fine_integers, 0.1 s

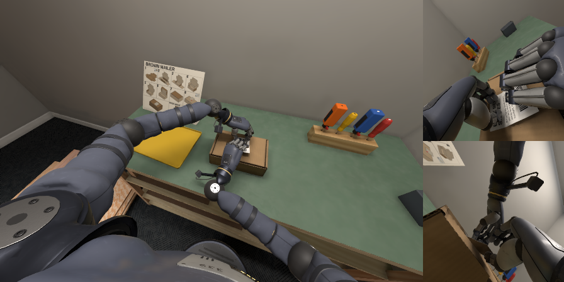R 528 37 990, 81 -39 -44, 54 18 82, 21, tips 16 28 124, 20 64 125, 4 64 125, -12 63 121, -27 63 110. L 598 34 974, 7 -21 -98, -30 93 -22, 21, tips 16 -30 123, 21 -66 125, 4 -67 125, -13 -67 122, -28 -69 109. Base. Head 19 49. Camera 124 25 1474, 62 22 -75, 33 -94 0
52813,3726,98992,14872,14276,4515,2069,1603,2813,12386,2022,6373,12487,432,6392,12484,-1219,6255,12094,-2685,6310,10958,59786,3427,97402,-4771,30491,-3340,2112,1579,-3049,12311,2061,-6626,12526,417,-6697,12545,-1259,-6708,12172,-2785,-6878,10946,0,0,0,3353,8492

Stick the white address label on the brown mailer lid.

52756,3775,99048,14869,14276,4511,2790,1463,2269,12382,2115,6480,12489,434,6516,12488,-1222,6542,12131,-2789,6828,10962,59749,3597,97017,-4773,30512,-3293,3435,1460,-1797,12488,2057,-6630,12524,420,-6726,12553,-1269,-6703,12170,-2805,-6819,10945,-10,-4,1,3342,8492
